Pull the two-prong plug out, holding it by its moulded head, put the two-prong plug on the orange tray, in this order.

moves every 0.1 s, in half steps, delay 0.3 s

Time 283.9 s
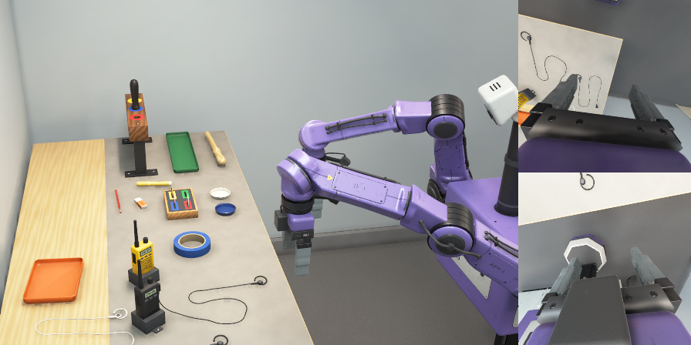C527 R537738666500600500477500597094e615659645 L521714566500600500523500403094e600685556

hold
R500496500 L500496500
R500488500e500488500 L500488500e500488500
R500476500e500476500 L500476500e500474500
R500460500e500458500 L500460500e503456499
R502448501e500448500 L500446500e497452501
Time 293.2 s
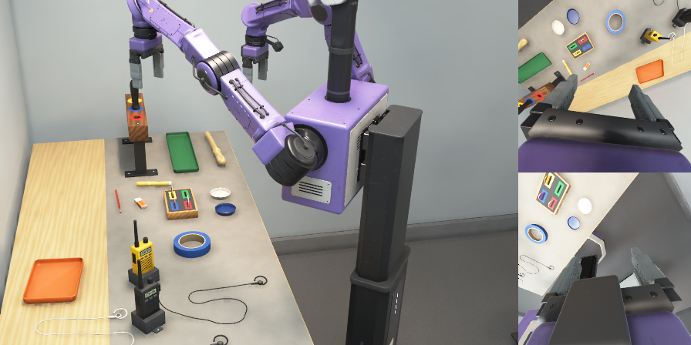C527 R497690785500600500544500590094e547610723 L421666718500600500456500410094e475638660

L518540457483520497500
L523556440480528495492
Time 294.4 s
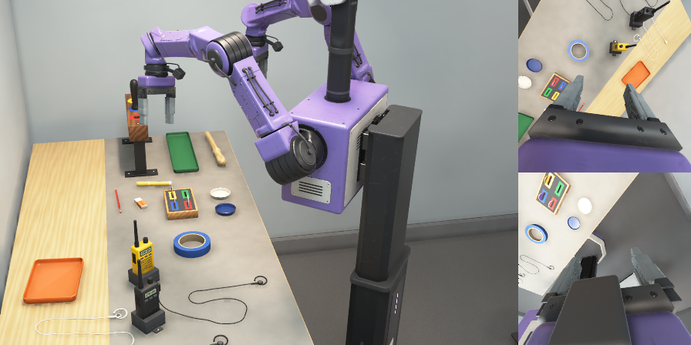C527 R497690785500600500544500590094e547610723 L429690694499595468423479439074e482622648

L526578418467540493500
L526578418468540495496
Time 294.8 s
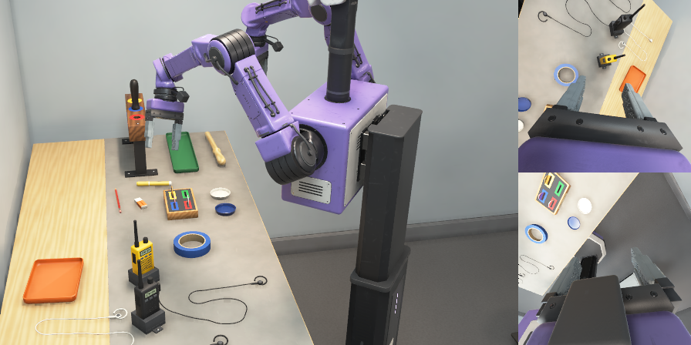C527 R497690785500600500544500590094e547610723 L434703680493588453411473463067e483620645

L527578421469542494500e491510511
L525578420469542494497e489514515
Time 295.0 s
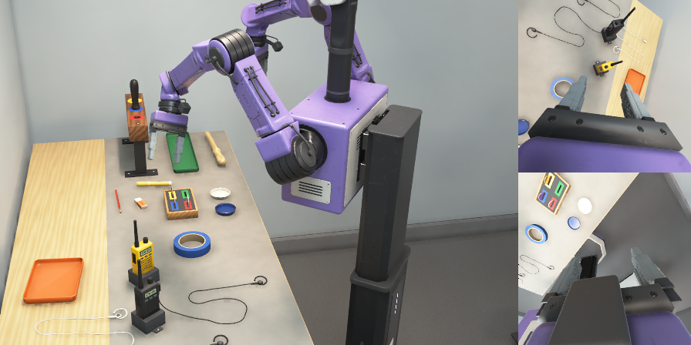C527 R497690785500600500544500590094e547610723 L436710674489583446407472476063e483620645

L524576422469540494500e486520520
L524578422469540494496
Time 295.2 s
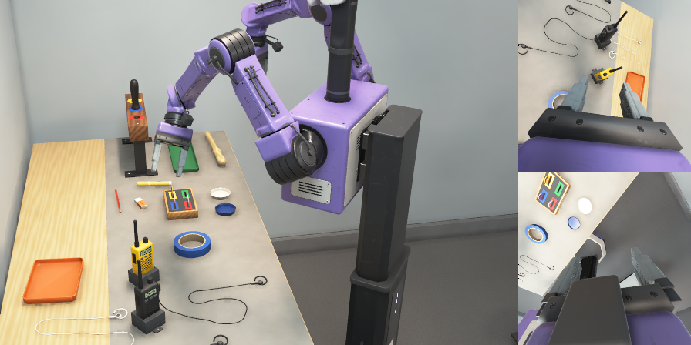C527 R497690785500600500544500590094e547610723 L438716667483579440405471489059e484620646

L525576424468540495500
L526576423466540494496e487540546
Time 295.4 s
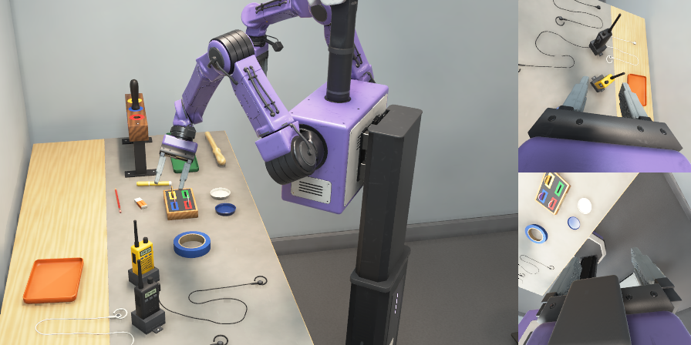C527 R497690785500600500544500590094e547609723 L440722661477573436404472503056e483621646

L525576424468542495500e473550540
L525578424469542494496e455562530
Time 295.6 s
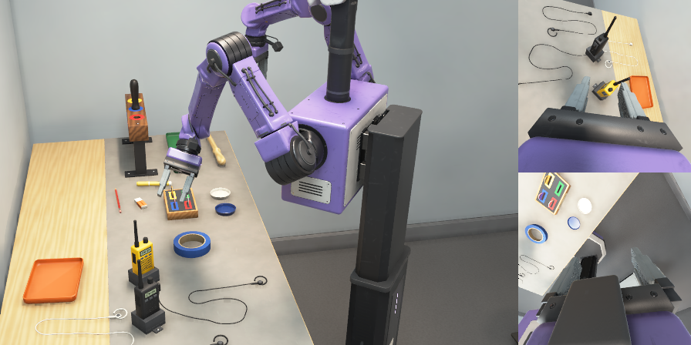C527 R497690785500600500544500590094e547610723 L442728655471568433405475515052e482623649

L525578424469542494500e450572531
L524578426469540494497e445586528
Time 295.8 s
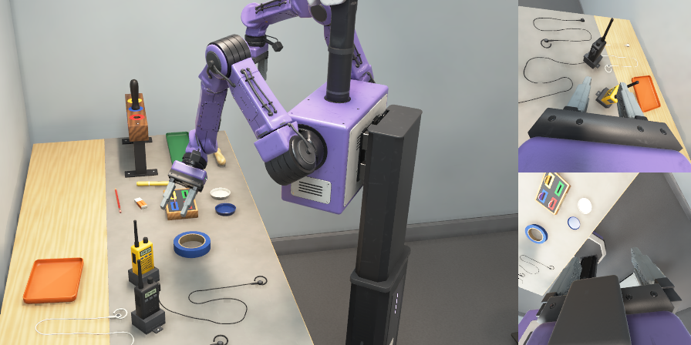C527 R497690785500600500544500590094e547610723 L444735649464562430407478528048e481626652

L524574431471538495500e443594523
L523568437473536494500e444598514
